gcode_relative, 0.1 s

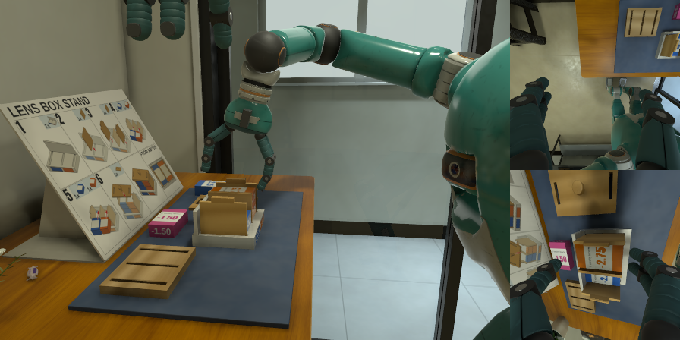R 538 -63 867, 26 1 -96, -96 -6 -26, 99, tips 0 -59 145, 12 57 147, -12 58 146. L 454 340 1102, 0 0 -100, 0 -100 0, 126, tips 0 75 145, 12 -74 147, -12 -74 147. Base. Camera 334 663 1070, 21 -94 -25, -98 -22 -1

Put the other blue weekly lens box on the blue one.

T1 G91 G1 X11.1 Y-19.1 Z-0.6 A0.0 B1.3 C0.1 S99.7
